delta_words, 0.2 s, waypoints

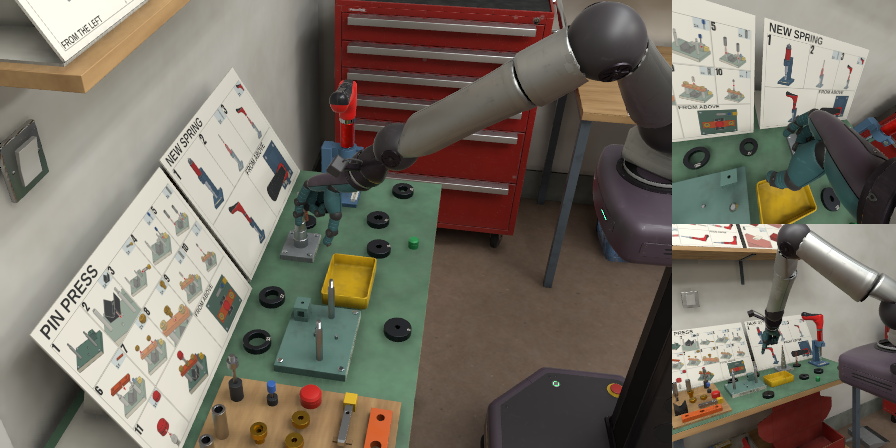R -43 737 1000, -25 95 -19, -69 -3 72, 40, tips 15 9 125, 16 85 126, 6 44 74, -10 40 66, -21 39 60. Camera 895, 0 59 81, 100 0 0

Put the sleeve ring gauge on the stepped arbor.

R left 34 down 35 near 44 tipnear 2 cw 5 tipleft 1 open 1t500501500i500500500m499500500r500501500l501500500
